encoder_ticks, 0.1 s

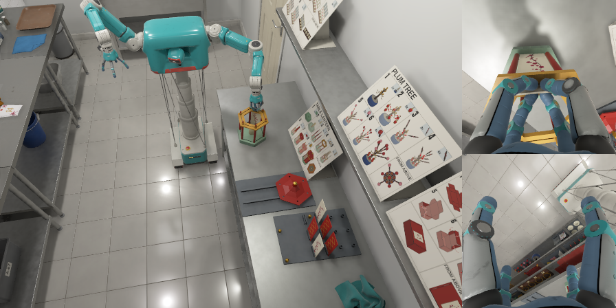R joints 12 144 0 118 -35 78 109, 293 -385 1284, 0 0 -100, 0 100 0, 126, tips 0 -73 123, 72 0 123, 0 72 123, -72 0 123. L joints 70 65 -68 69 -95 83 122, 556 460 1052, 7 9 -99, -22 97 7, 9, tips 0 12 122, 11 0 122, 0 -11 123, -11 0 122. Torso joints 560. Base. Camera 1891 56 2451, -58 10 -81, 17 99 0
2182,3690,2045,3388,1644,2937,3291,126,0,-73,123,72,0,123,0,72,123,-72,0,123,2841,2788,1273,2837,968,2997,3432,9,0,12,122,11,0,122,0,-11,123,-11,0,122,560,0,0,2048

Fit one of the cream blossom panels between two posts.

2182,3690,2045,3388,1644,2937,3291,126,0,-73,123,72,0,123,0,72,123,-72,0,123,2844,2787,1274,2834,969,3000,3430,29,0,20,123,21,0,122,0,-21,123,-21,0,123,560,0,0,2048
